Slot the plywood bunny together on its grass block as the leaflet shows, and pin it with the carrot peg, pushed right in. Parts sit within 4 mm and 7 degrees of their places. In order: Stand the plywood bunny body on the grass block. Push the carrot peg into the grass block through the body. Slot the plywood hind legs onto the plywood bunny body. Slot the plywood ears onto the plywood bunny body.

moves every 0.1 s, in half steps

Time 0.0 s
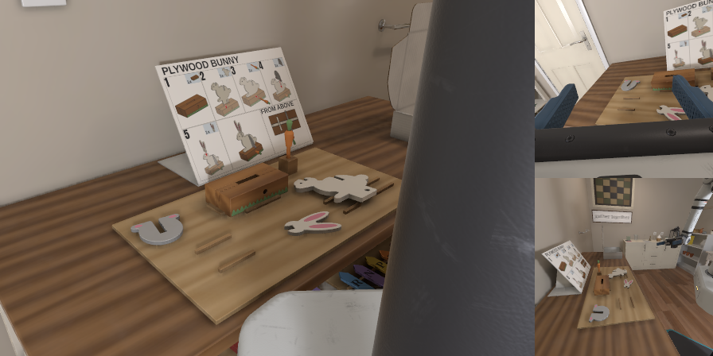C526 R568539386409507540540522589110e599447345

hold
R497504507499500498500
R491510516497500492477
R481524532494500484500
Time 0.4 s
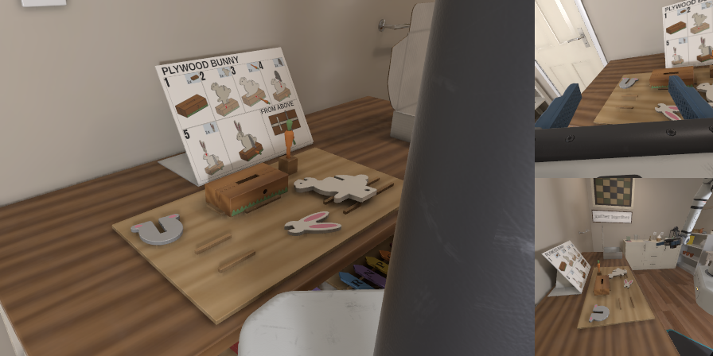C526 R567541389409511540541521589097e599447346

R470536552490500475500
R462548566487500470500
R460552573487500466500
R459554576487500466500
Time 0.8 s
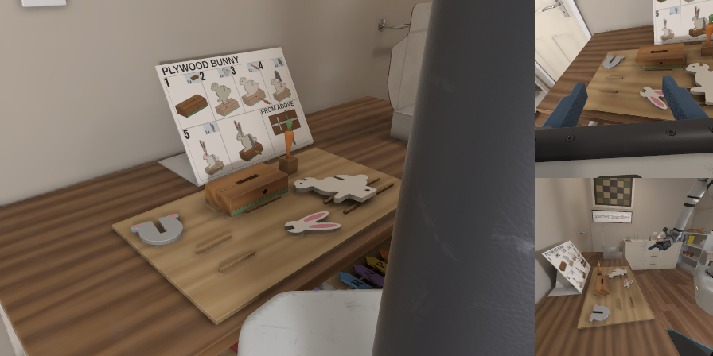C526 R560551403413533537545520587087e590446352

R460552577485500464500
R460552577485500464500
R462552576485500464500
R461554574485500464500
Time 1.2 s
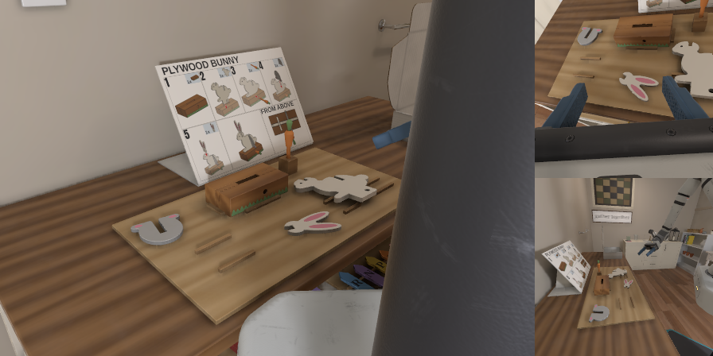C526 R552562419424557531549518585087e579446360

R461552574487500463500
R461552574487500463500
R464550575485502464500
R464550575487502466500
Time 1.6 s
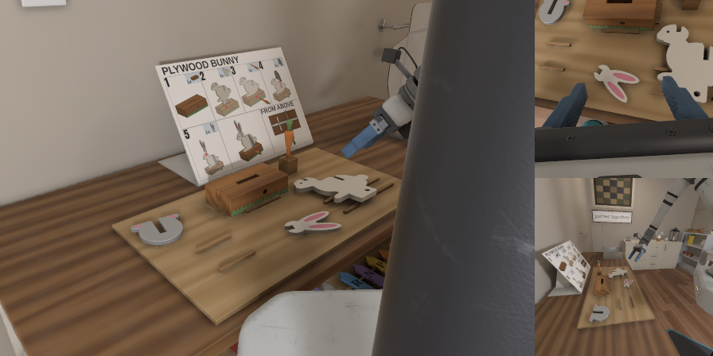C526 R544573435441578524553515583087e568450368

R464550575488500465500
R464548572488500465500
R467544570488500467500
R468542567489500469500
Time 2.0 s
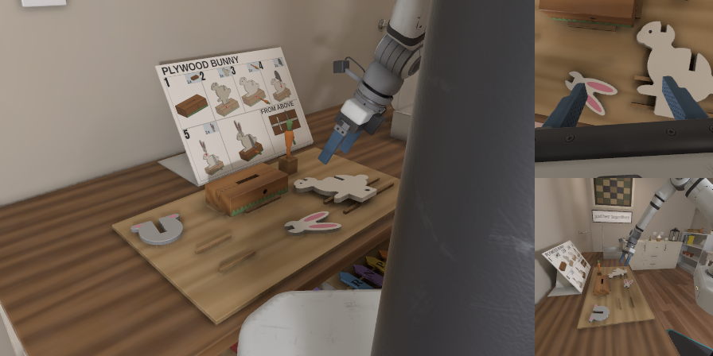C526 R537583450462591515555510583087e557458379

R469542564489500469500
R467546566489500469500
R466550568488500467500
R469558562489500469500
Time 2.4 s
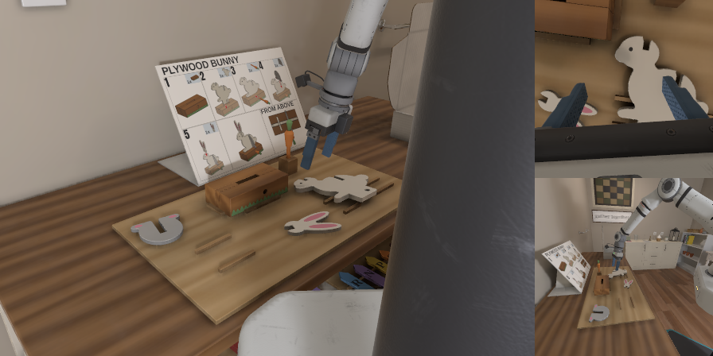C526 R531593464483598506557505582087e547471389

R474564551490500475500
R483560533494500484500
R493544514497500492500
R498524504
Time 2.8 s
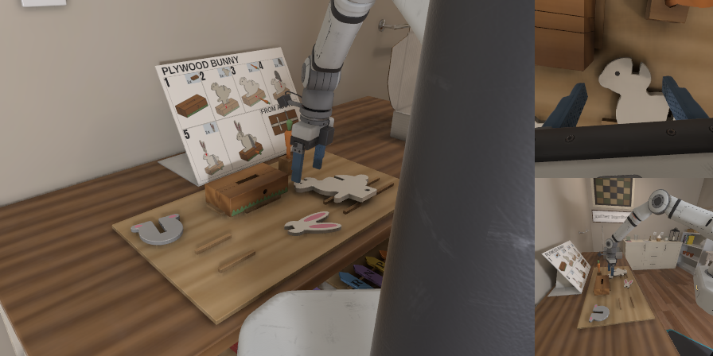C526 R528604470493600501557503582087e540486397

hold
hold
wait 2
R502500499
R502508499502500499500
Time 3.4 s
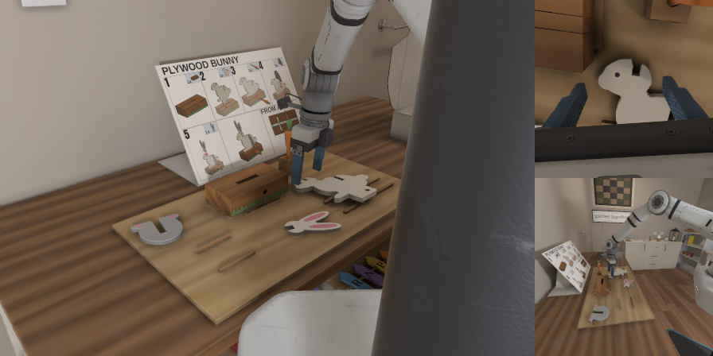C526 R528604470493600502557503582087e540487397

R502518499
R500528500
R500532500500502500500
R500526500
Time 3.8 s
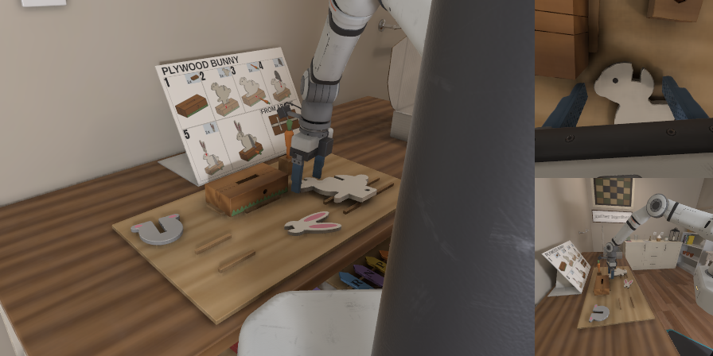C526 R528610470494600502558502582087e540491399

R500514500
R500506500
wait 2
R499498498500500500460
R499498498500500500460
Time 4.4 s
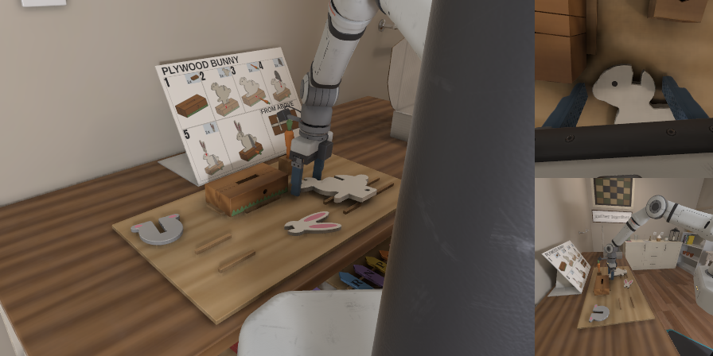C526 R528611470494600502558502582087e540492399

R500500500500500500460
hold
hold
R499498498500500500460
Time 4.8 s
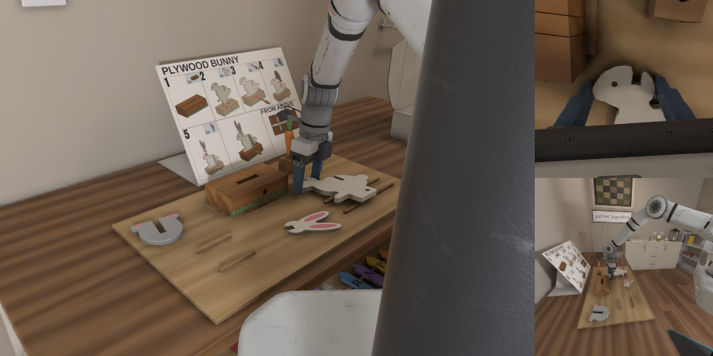C526 R528611470494600502558502582069e540492399

R499498498500500500460
R500500500500500500490
R500500500500500500490
R502500499500500500490
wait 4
R500496500504500502500
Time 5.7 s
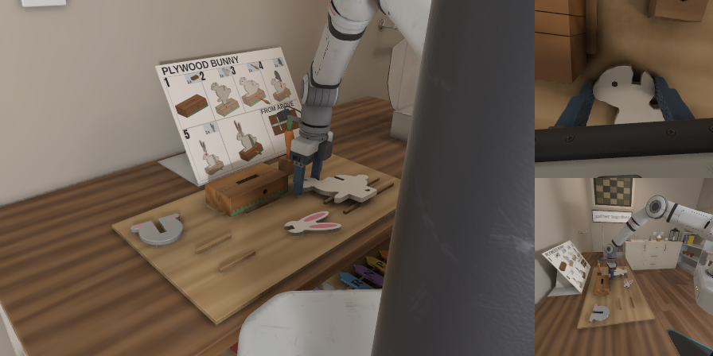C526 R528611470494600502558502582068e540492399

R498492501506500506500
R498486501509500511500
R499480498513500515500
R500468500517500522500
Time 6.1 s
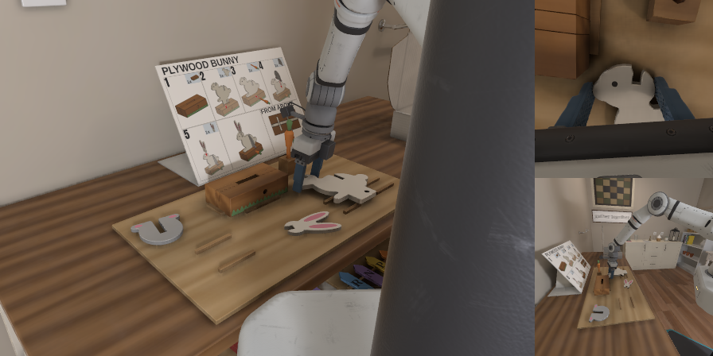C526 R527609470487599509558500582068e542487398

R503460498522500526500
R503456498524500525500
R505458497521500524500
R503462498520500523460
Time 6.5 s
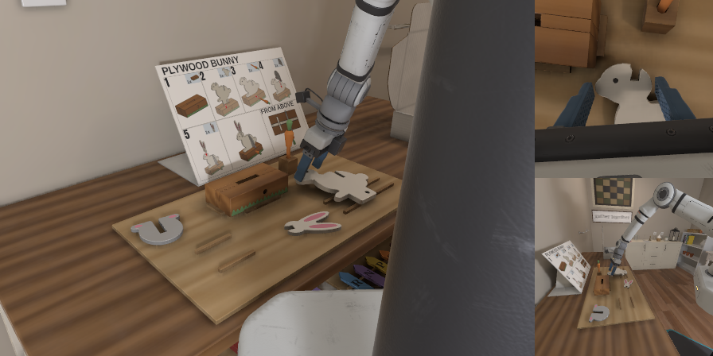C526 R528601470470592524558497582070e548478393

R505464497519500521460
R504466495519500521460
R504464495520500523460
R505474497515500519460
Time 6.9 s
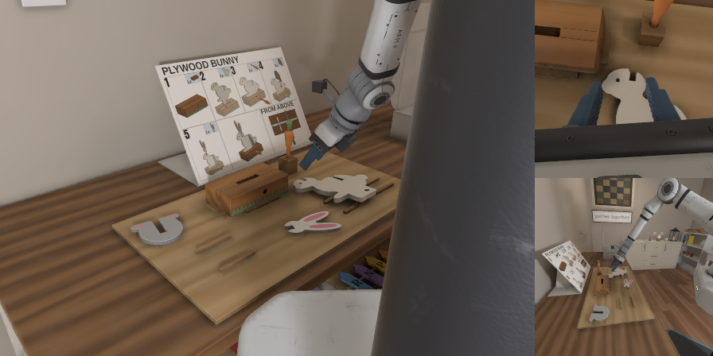C526 R529594469456582537558494581045e553472390

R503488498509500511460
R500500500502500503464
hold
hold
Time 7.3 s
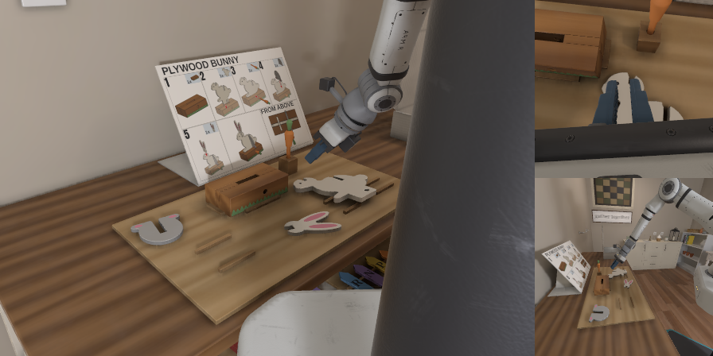C526 R529592469453579540559494581009e554472390

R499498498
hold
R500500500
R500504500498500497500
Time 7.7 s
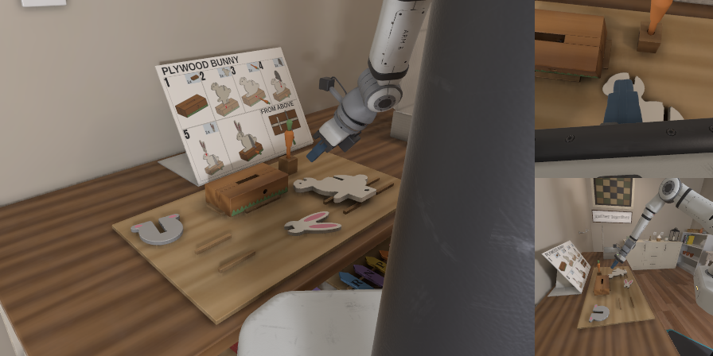C526 R529592469453579540559494581000e554471390

R500506500494500494540
R497510499491500489540
R497514502487498485540
R497516502485498481540
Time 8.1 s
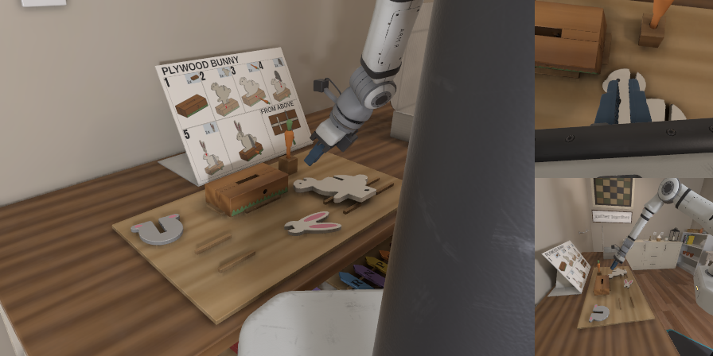C526 R529594469458584535558495581015e552473390

R497518502483500482540
R497518502482500481540
R497518502481500479540
R497520502479498476540
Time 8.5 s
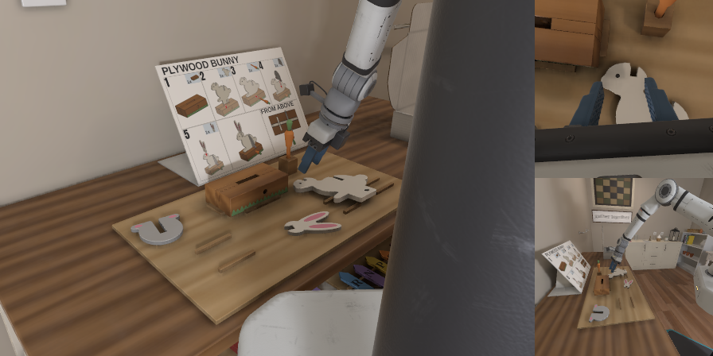C526 R528598469470593523557498582051e548476392

R497522502478498474536
R498522501478500474500
R498520501479500476500
R498514501485500481500
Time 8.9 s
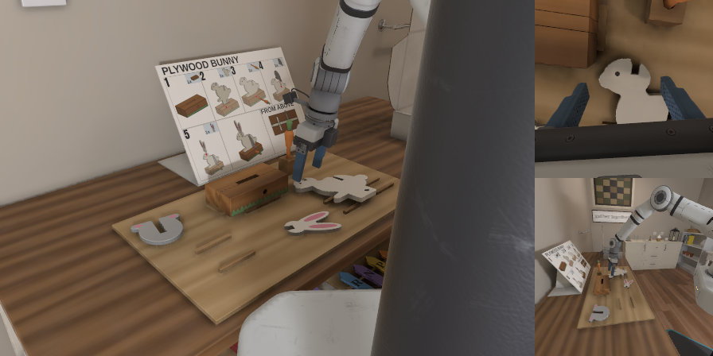C526 R527602470487599507556502583087e542484396

R501510502491500487500
R502504499496500493500
hold
hold
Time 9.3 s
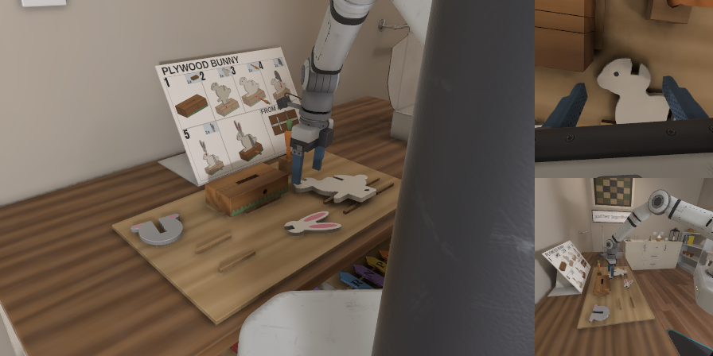C526 R528604470493600502557502582087e540487397

hold
R498508501
R498518501
R498530501
R500532500499500498500
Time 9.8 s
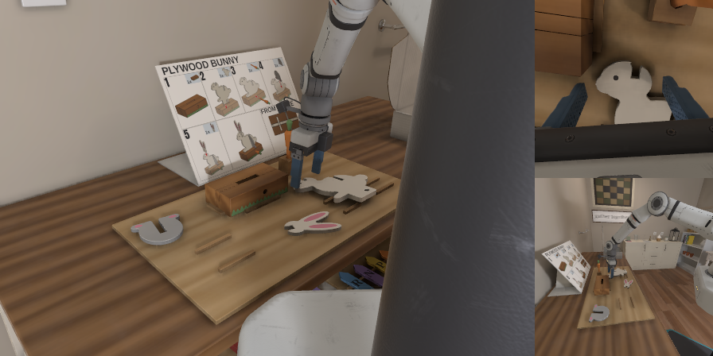C526 R527607470493600502557502582087e540489398

R499526498
R499516498500500500500
hold
hold
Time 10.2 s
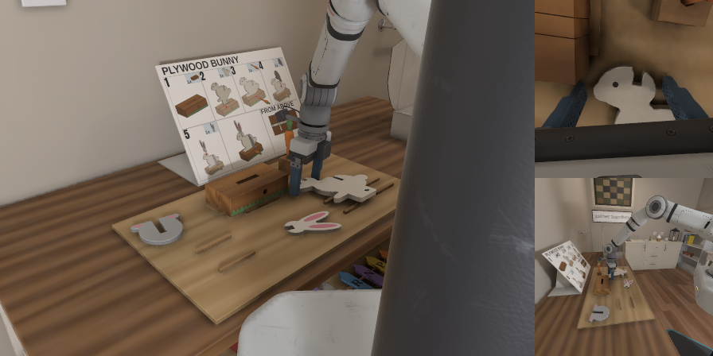C526 R527611470494600502556502582087e539492399

hold
R500500500500500500460
R500500500500500500460
R500500500500500500460
R500498500500500500460
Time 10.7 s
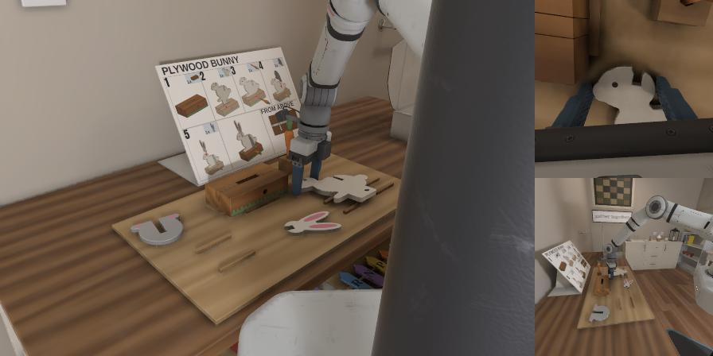C526 R527611470494600502556502582069e539492399

R500498500500500500460
R500498500500500500490
R500498500500500500490
R500498500500500500490
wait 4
R500496500502500503500
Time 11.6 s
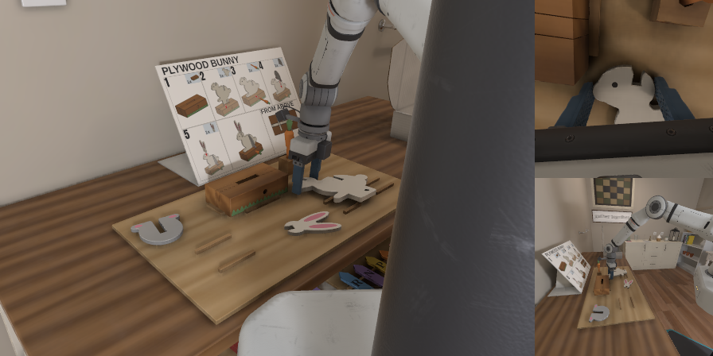C526 R527611470493600502557502582068e540492399

R500494500506500506500
R499488498509500511500
R499480498513500515500
R500468500517500522500
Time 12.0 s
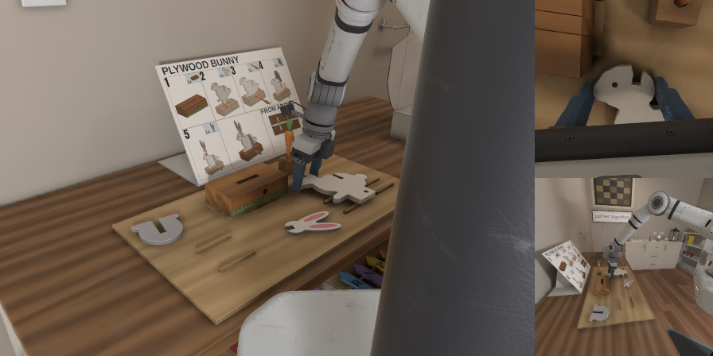C526 R527608470484598510556501583068e542488398

R503460498522500526500
R503454498522500526500
R505456497521502524500
R503460498520500523500
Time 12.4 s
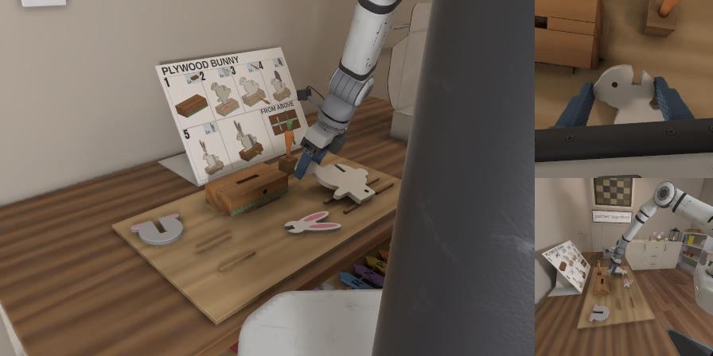C526 R527600470467591525557497582068e548478393

R505464497520500523500
R504464495520500523500
R506464494520500523500
R507468493521500524500
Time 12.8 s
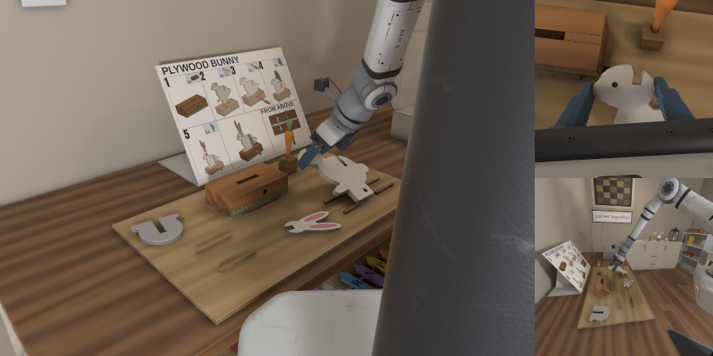C526 R528592469453580538557494582068e553472390

R508470494522500526500
R510468493524500529500
R512462492527500530500
R513462491527502530500
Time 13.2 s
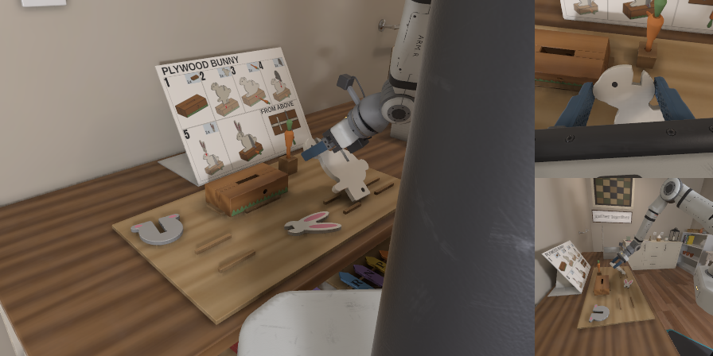C526 R530585467439561551559491580068e560471389

R512462489526502528500
R514466488526500528500
R514470488527500530500
R515474487526500531500
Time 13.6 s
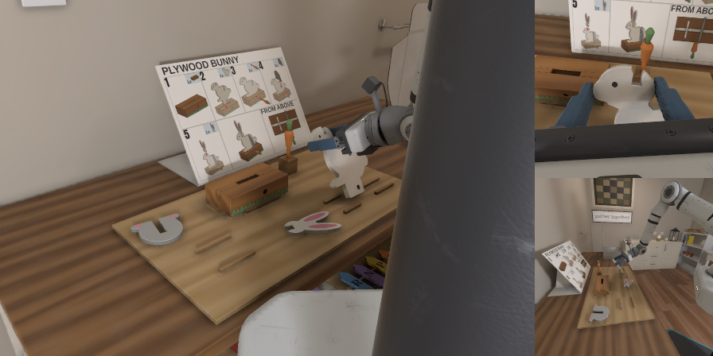C526 R533579465430536561562488578068e566473389

R515476487526500531500
R514472486526500528500
R514466486526500528500
R506456484527500530500
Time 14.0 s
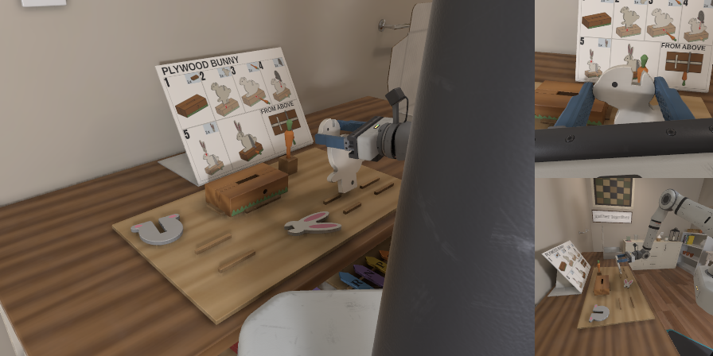C526 R536572462425509566564487575068e572479392

R492446481526500528500
R458442477522502522500
R423444475517504515500
R398458477512506507500
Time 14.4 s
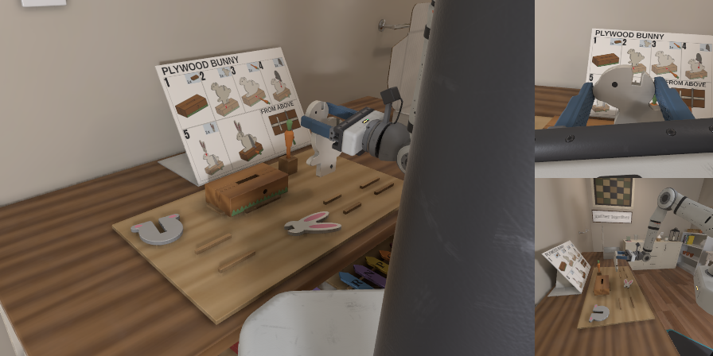C526 R525561457427489567568485572068e566479393

R391474481507506500500
R390482483505504497500
R388486481502504496500
R388488481502504496500
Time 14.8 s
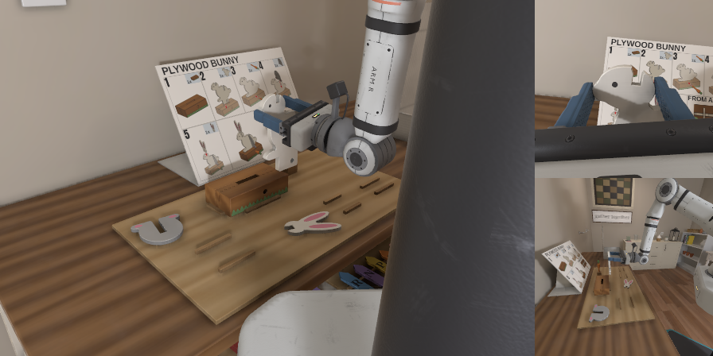C526 R502557454429488570570481569068e547475391

R393492480502504496500
R410508484502502496500
R429520487502502496500
R459526493
